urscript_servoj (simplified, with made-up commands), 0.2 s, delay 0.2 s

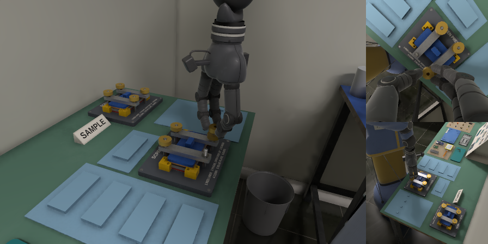R joints 129 9 -117 135 -50 15 -140, 463 51 898, 0 0 -100, 99 -15 0, 17, tips 0 -21 176, 15 19 178, -15 19 177. Torso joints 564. Camera 114 341 1157, 75 -44 -50, -49 -87 4
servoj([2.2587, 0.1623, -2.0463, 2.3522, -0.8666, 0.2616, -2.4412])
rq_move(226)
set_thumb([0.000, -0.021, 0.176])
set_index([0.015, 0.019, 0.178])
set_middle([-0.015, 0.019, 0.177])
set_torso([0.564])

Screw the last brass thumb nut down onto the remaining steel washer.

servoj([2.2615, 0.0775, -2.0089, 2.3423, -0.8357, 0.2673, -2.8360])
rq_move(251)
set_thumb([0.000, -0.010, 0.172])
set_index([0.015, 0.009, 0.175])
set_middle([-0.015, 0.012, 0.175])
set_torso([0.563])
